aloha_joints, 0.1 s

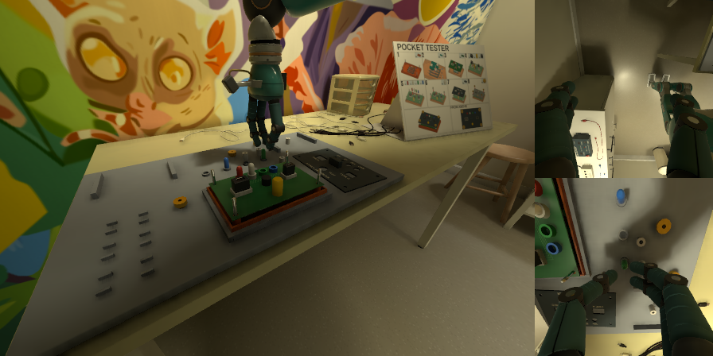R joints 100 71 -83 99 -88 75 -130, 524 -254 59, 0 0 -100, 100 1 0, 16, tips 0 -17 145, 12 16 147, -12 16 146. L joints 67 131 -28 95 -55 105 -85, 338 506 386, 0 0 -100, 0 -100 0, 126, tips 0 75 145, 12 -74 147, -12 -74 147. Torso joints 397. Base. Head -31 31. Camera 174 -47 206, 73 -44 -51, -52 -86 0
[1.172, 2.284, -0.489, 1.657, -0.953, 1.827, -1.485, 1.00, 0.000, 0.075, 0.145, 0.012, -0.074, 0.147, -0.012, -0.074, 0.147, 1.748, 1.245, -1.446, 1.730, -1.541, 1.311, -2.273, 0.13, 0.000, -0.017, 0.145, 0.012, 0.016, 0.147, -0.012, 0.016, 0.146, 0.397, 0.000, 0.000, 0.000, -0.544, 0.540]

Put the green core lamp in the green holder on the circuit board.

[1.172, 2.284, -0.489, 1.657, -0.953, 1.827, -1.485, 1.00, 0.000, 0.075, 0.145, 0.012, -0.074, 0.147, -0.012, -0.074, 0.147, 1.744, 1.244, -1.447, 1.729, -1.544, 1.307, -2.271, 0.13, 0.000, -0.017, 0.145, 0.012, 0.016, 0.147, -0.012, 0.016, 0.146, 0.397, 0.000, 0.000, 0.000, -0.542, 0.540]
